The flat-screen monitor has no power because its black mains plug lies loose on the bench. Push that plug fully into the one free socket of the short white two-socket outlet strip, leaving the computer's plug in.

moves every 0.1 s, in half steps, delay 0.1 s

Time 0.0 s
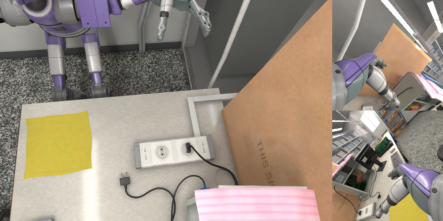C566 R385669315597525499492526404096t515488623i521606624m504606625r487607622e321718368 L520617360518531407402511484096t515512623i521394624m504394625r487393622e523649448

hold
Lm500502500
Li498500500m500519499r500511501
Li496500500m500544485r500542494
Li495500500m502554462r502563467
Lm502539457r503549448
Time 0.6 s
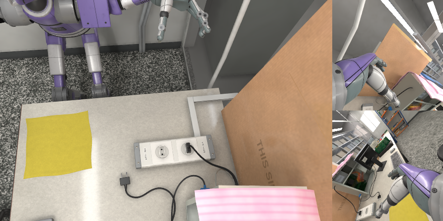C566 R385669315597525499492526404096t515488623i521606624m504606625r487607622e321718368 L520617360518531407402511484091t515512623i519395624m504418622r487412622e523649448

Li498500500m502516471r502521457
Lr501502478
Lm500501494r500500492
Li500501500m500500495r500500497
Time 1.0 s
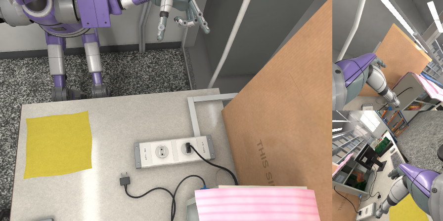C566 R385669315597525499492526404096t515488623i521606624m504606625r487607622e321718368 L520617360518531407402511484071t515512623i515395624m506456579r490460569e523649448

L500504497501502498500t500494502i500506502
L501510496504504495500t500489501i500511501
L502520491508508491500t500489501i500514501
L502528486510514485500t500491500i500507500
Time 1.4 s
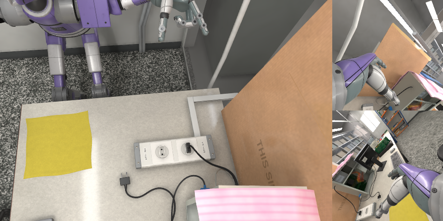C566 R385669315597525499492526404096t515488623i521606624m504606625r487607622e321718368 L520618359518532407402512486062t515506625i515401626m506456574r490460566e523650448

L503536481513518482500t500487501i500511501m500500499r500499498
L504546477515522479500t500499500i500501500m501500500r500499500
L502550476518522476500t500496500i500504500m501500500
L502548476518522476500t501483499i501517499m500500498r500500498
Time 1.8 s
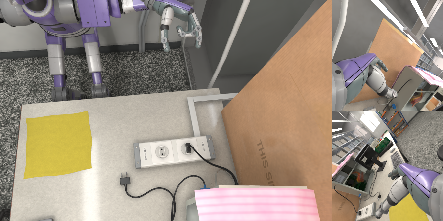C566 R385669315597525499492526404096t515488623i521606624m504606625r487607622e321718368 L520627355509540409404528503045t515495625i515413626m507456574r490459566e527669441

L499548476516524477500t500501499i500498499m499500500r500501500
L496550476515526476500i499492499
L495548478515526476500
L494546476515526476500
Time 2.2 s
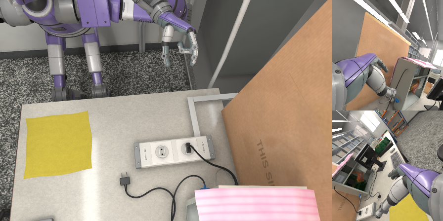C566 R385669315597525499492526404096t515488623i521606624m504606625r487607622e321718368 L519637350502549413412542521041t516492624i515414625m506456574r490460566e527682436

L492546475513526475500
L494544476513526475500
L491544477513526475500
L489544478512526476500
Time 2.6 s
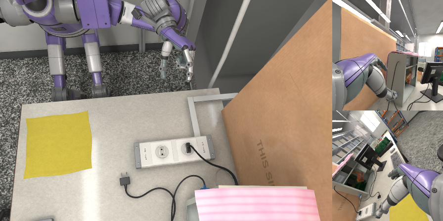C566 R385669315597525499492526404096t515488623i521606624m504606625r487607622e321718368 L517648345495559420429555545048t515496624i515411625m506456574r490460566e524696433

L488542477511526478500
L488540477511526478500
L486542476510528475500
L485540477510528475500
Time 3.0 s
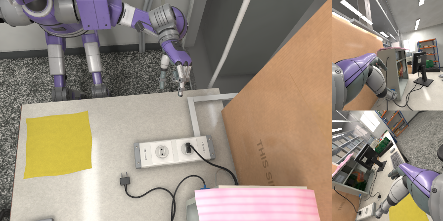C566 R385669315597525499492526404096t515488623i521606624m504606625r487607622e321718368 L515658340491567426450561562048t515496624i515411625m506456574r490460566e522701434

L485540477509528476500
L484538476508528475500
L484538476508528475500
L484538476508528475500
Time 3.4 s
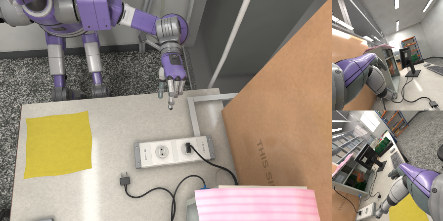C566 R385669315597525499492526404096t515488623i521606624m504606625r487607622e321718368 L511666336489573432473563573048t515496624i515411625m506456574r490460566e522702435

L481538476506528477500
L479536475506528477500
L481536473505528475500
L479536475505528475500
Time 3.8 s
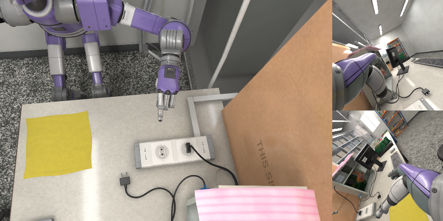C566 R385669315597525499492526404096t515488623i521606624m504606625r487607622e321718368 L507674331490578439501562579048t515496624i515411625m506456574r490460566e523699435

L479534475505528475500
L478534474505528475500
L476534472503528474500
L473534473503528474500
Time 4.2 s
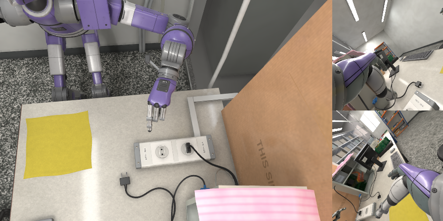C566 R385669315597525499492526404096t515488623i521606624m504606625r487607622e321718368 L502683324493583444533555577048t515496624i515411625m506456574r490460566e525692432

L475534474502528476500
L473534473502528476500
L472532471502528476500
L472532471500528474500
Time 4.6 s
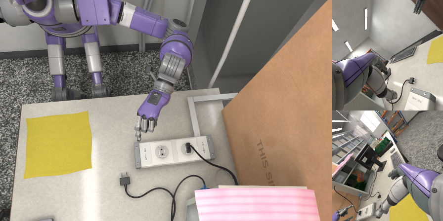C566 R385669315597525499492526404096t515488623i521606624m504606625r487607622e321718368 L497690319497585447555546570048t515496624i515411625m506456574r490460566e524694425

L472532471500528474500
L469530472500528474500
L469530472500528474500
L469530472500528474500
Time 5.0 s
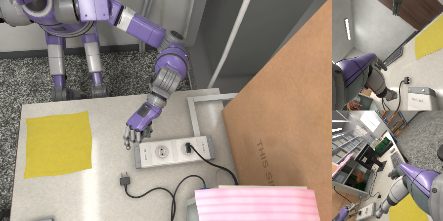C566 R385669315597525499492526404096t515488623i521606624m504606625r487607622e321718368 L491696313502585447576533556048t515496624i515411625m506456574r490460566e520698413

L467530470499528476500
L466528472499528476500
L466530472499528476500
L468530473499526476500
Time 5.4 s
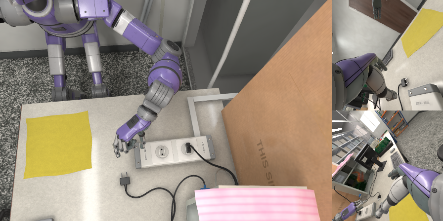C566 R385669315597525499492526404096t515488623i521606624m504606625r487607622e321718368 L484703307507584446591517538048t515496624i515411625m506456574r490460566e515699403

L473534473499520479500
L481542473498516483500
L488546477498512490500
L497546479499506494500
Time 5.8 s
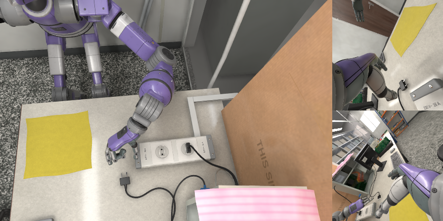C566 R385669315597525499492526404096t515488623i521606624m504606625r487607622e321718368 L478711300511582444598502522048t515496624i515411625m506456574r490460566e510700395

L500538484
L501526490
L501516496
L501506498
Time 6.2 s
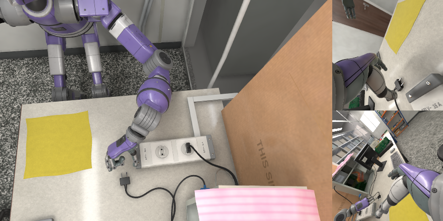C566 R385669315597525499492526404096t515488623i521606624m504606625r487607622e321718368 L478719297511582444598500519048t515496624i515411625m506456574r490460566e507703393

hold
hold
L501504496t499495500i500504500
L501510493t499493500i500506500
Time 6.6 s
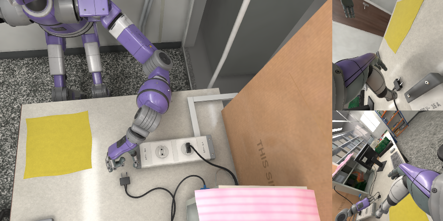C566 R385669315597525499492526404096t515488623i521606624m504606625r487607622e321718368 L478720296511582444598500519046t515495624i515412625m506456574r490460566e507703393

L502518486i500506500
L503526481t500495500i500506500
L502532478t500495500i500506500
L504534477500502500500i500505500
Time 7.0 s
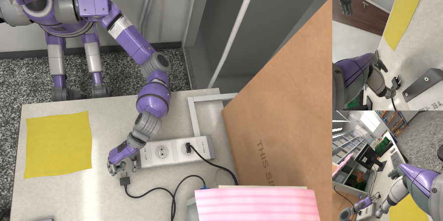C566 R385669315597525499492526404096t515488623i521606624m504606625r487607622e321718368 L479725293511582444598500519036t515489624i515419625m506456574r490460566e505704392

L502532478t500496500i500505500
L503528481t500497500i500505500
L503522487t500496500i500505500
L503516490t500496500i500504500
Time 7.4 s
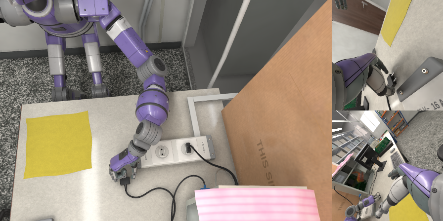C566 R385669315597525499492526404096t515488623i521606624m504606625r487607622e321718368 L479732289511582444598500518027t514483624i515426625m506456574r490460566e501706388

L502510491t501496500i500504500
L499506494t501496500i500504500
Lt500497500i500504500
Lt500497500i500504500
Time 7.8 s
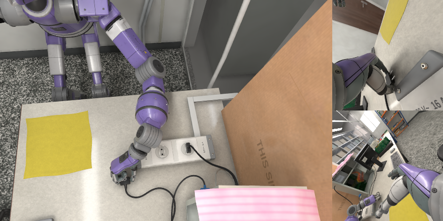C566 R385669315597525499492526404096t515488623i521606624m504606625r487607622e321718368 L479733287511582444598500518021t515479624i515429625m506456574r490460566e500706387

Lt500501500i500502500
Lt501495500i501505499
Lt501490498i501511497m500500497r500500497
Lt501485497i502515496
Lm500500497r500500497
Lt501489498i501511498m500500497r500500497
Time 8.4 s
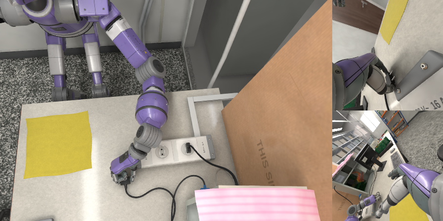C566 R385669315597525499492526404096t515488623i521606624m504606625r487607622e321718368 L479733287511582444598500518018t515477624i515432625m506456571r490460563e500706387

L500500500502496501500t501493499i501507499m500500497
L500500500506492502500m500500497r500500497
L498500499510486503500m500500497r500499497
L497500497516482506500m500500497
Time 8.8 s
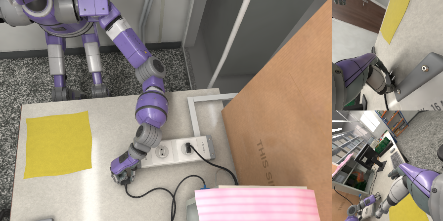C566 R385669315597525499492526404096t515488623i521606624m504606625r487607622e321718368 L479733287512583446598500521019t515478624i516431625m506456568r490460560e500706387

L497498497520478507500
L497498497522474508500m500499498r500499499
L496500499522472508500
L496500499522472511500
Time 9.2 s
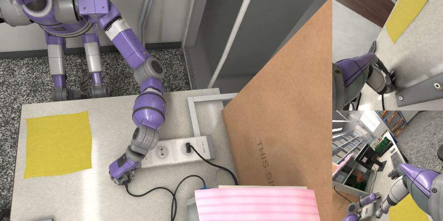C566 R385669315597525499492526404096t515488623i521606624m504606625r487607622e321718368 L479733288515591462592501539019t514478624i516431625m506456564r490459558e498703383

L497500497521472512500r500499499
L497500497521472512500t502491498i500509498
L498500499521472512500i500508498r500499499
L500500497521472515500t503490498i501509498m500500499
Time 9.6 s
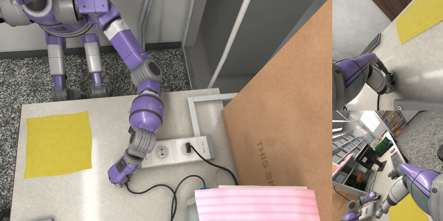C566 R385669315597525499492526404096t515488623i521606624m504606625r487607622e321718368 L478733288513597479583501556019t514478624i515431625m506455564r490458557e496701380

L501500498520472517500t504488498i502511497
L500500500517472517500t504486497i502513497
L500500500514472517500t503485497i502515496
L500500500516472518500t503483496i502516496
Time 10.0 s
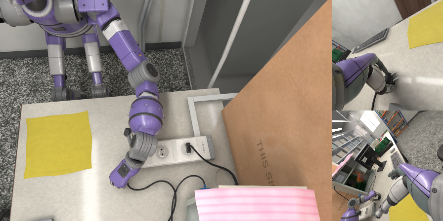C566 R385669315597525499492526404096t515488623i521606624m504606625r487607622e321718368 L478733288504600495570501572019t515478624i515432625m506455563r490457556e494699378

L500500500515472520500t503485497i501514497
L502502501515472520500t504483496i502516496
L503502503513472521500
L502502501512472523500
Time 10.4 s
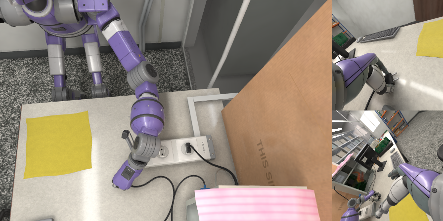C566 R385669315597525499492526404096t515488623i521606624m504606625r487607622e321718368 L477733289490599506553501585018t514477624i515431625m506455563r490457556e493699377

L503504503511472522500e509506510
L503504503509472523500
L503502503506472524500
L502504504506472524500
